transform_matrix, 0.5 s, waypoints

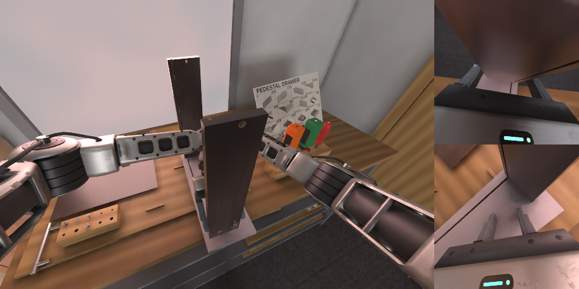R 579 -13 51, 16 54 -83, 97 -25 3, 44. L 311 -46 119, -65 -15 -74, -23 97 1, 87. Base. Camera 120 -9 541, 75 -7 -66, -10 -99 0
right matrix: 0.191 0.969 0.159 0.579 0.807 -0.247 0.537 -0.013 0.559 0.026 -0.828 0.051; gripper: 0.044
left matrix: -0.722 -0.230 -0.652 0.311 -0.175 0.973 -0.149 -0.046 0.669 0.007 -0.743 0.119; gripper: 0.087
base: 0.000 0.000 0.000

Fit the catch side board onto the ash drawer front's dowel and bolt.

right matrix: 0.205 0.970 0.134 0.578 0.812 -0.245 0.530 -0.012 0.547 0.000 -0.837 0.034
left matrix: -0.722 -0.230 -0.653 0.315 -0.175 0.973 -0.149 -0.045 0.670 0.007 -0.743 0.104; gripper: 0.066
